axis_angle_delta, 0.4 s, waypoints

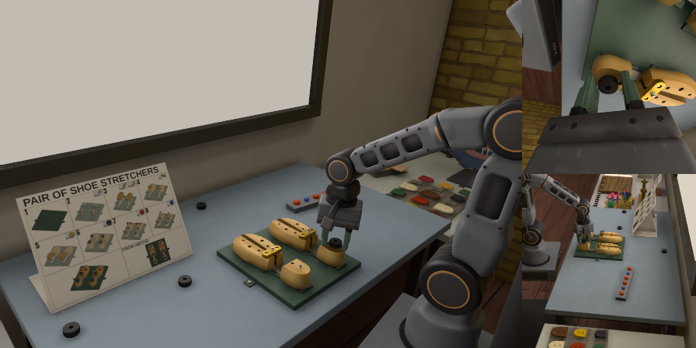R 328 -1 79, 0 0 -100, 91 42 0, 38. Base. Camera -50 773 600, 57 -72 -40, -77 -64 5

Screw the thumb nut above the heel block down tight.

position: 0.0 0.0 0.1; rotation: 0.00 0.00 1.00 50.9; gripper: 1.8
base: 0.0 0.0 0.0
